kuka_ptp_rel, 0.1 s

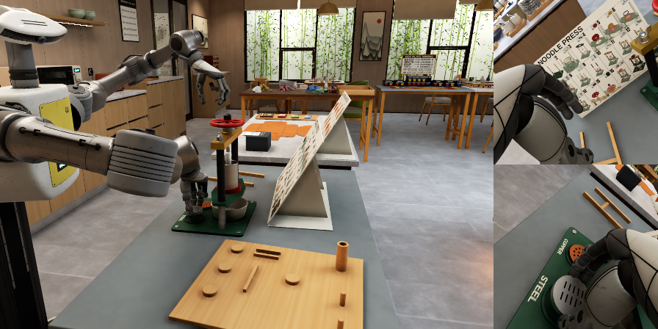R joints 76 54 -90 134 49 -42 39, 476 -8 46, 0 1 -100, 32 95 1, 49, tips 13 16 134, 26 82 136, 7 82 135, -11 47 60. L joints 76 89 -46 106 -83 75 -160, 554 304 332, 0 0 -100, -94 34 0, 49, tips 13 -18 134, 25 -83 136, 7 -84 135, -11 -43 71. Torso joints 594. Base. Camera 509 -1041 492, 12 95 -29, 99 -13 -1

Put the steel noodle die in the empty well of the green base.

R: GRIP(34.5)
L: PTP_REL {A1 -0.05, A2 0.03, A3 0.00, A4 -0.03, A5 0.03, A6 -0.04, A7 -0.06}
L: GRIP(48.4)
